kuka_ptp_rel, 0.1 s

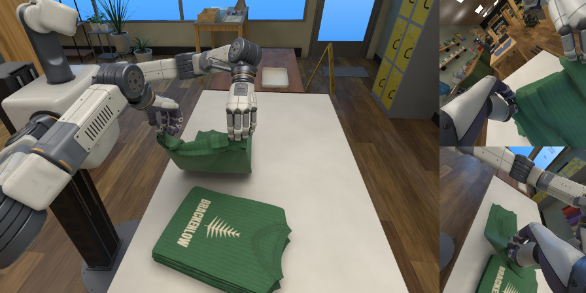R joints 115 61 -81 128 -65 69 -172, 373 -126 312, 0 0 -100, 42 91 0, 0, tips 15 45 122, 21 59 126, 4 58 124, -12 53 122, -28 55 109. L joints 97 2 -69 55 -66 75 139, 576 -145 313, -2 -18 -98, 10 98 -18, 1, tips 16 -41 123, 20 -58 126, 5 -57 125, -13 -52 122, -28 -53 109. Torso joints 649. Base. Camera 577 -725 711, -6 80 -60, 100 5 -3

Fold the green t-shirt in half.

R: PTP_REL {A1 -0.26, A2 -1.12, A3 -0.05, A4 -0.21, A5 -0.40, A6 -0.40, A7 0.32}
L: PTP_REL {A1 -0.25, A2 0.89, A3 0.06, A4 0.75, A5 0.10, A6 0.13, A7 -0.12}
L: GRIP(0.1)
